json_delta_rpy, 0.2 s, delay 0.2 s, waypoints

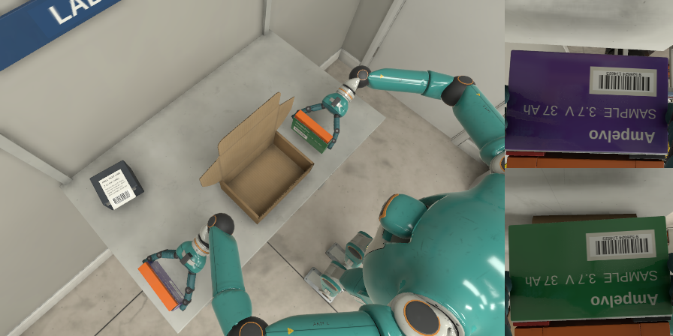R 511 -90 100, 0 89 -45, -100 -2 -3, 126, tips 0 -81 142, 12 79 143, -12 81 142. L 481 574 97, 5 89 -45, -100 4 -2, 126, tips 0 81 142, 12 -80 142, -12 -81 141. Base. Camera 319 425 996, 25 -28 -93, -70 -71 3

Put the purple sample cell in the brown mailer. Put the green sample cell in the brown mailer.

{"right": {"position": {"x": -8.8, "y": -36.8, "z": 83.4}, "rotation": {"roll": -15.1, "pitch": -13.1, "yaw": 9.3}, "thumb": {"thumb_x": 0.0, "thumb_y": 28.5, "thumb_z": 8.6}, "index": {"index_x": 0.0, "index_y": -24.0, "index_z": 7.0}, "middle": {"middle_x": 0.0, "middle_y": -21.0, "middle_z": 7.0}}, "left": {"position": {"x": -5.9, "y": -33.5, "z": 55.0}, "rotation": {"roll": -14.4, "pitch": -11.8, "yaw": 11.3}, "thumb": {"thumb_x": 0.0, "thumb_y": -30.3, "thumb_z": 8.6}, "index": {"index_x": 0.0, "index_y": 22.6, "index_z": 7.0}, "middle": {"middle_x": 0.0, "middle_y": 22.3, "middle_z": 7.3}}, "base": {"forward": 0.0, "left": 0.5, "turn_left": -0.1}}
